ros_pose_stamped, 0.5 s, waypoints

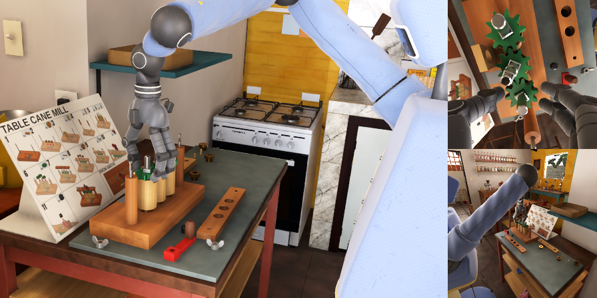R 646 207 163, -1 0 -100, -99 12 1, 57, tips 0 -41 177, 15 39 178, -15 39 178. Base. Camera -29 1018 573, 47 -82 -32, -85 -52 6
pose: {position: {x: 0.6456, y: 0.2075, z: 0.1634}, orientation: {x: 0.664, y: -0.748, z: -0.005, w: 0.005}}
gripper: {position: 0.0571}
thumb: {thumb_x: 0.0000, thumb_y: -0.0406, thumb_z: 0.1766}
index: {index_x: 0.0152, index_y: 0.0391, index_z: 0.1782}
middle: {middle_x: -0.0152, middle_y: 0.0390, middle_z: 0.1783}
base: {forward: 0.0000, left: 0.0000, turn_left: 0.000}

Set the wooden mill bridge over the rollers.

pose: {position: {x: 0.6106, y: 0.1977, z: 0.2226}, orientation: {x: 0.719, y: -0.695, z: 0.017, w: -0.008}}
gripper: {position: 0.0573}
thumb: {thumb_x: 0.0000, thumb_y: -0.0406, thumb_z: 0.1767}
index: {index_x: 0.0152, index_y: 0.0396, index_z: 0.1782}
middle: {middle_x: -0.0152, middle_y: 0.0396, middle_z: 0.1783}
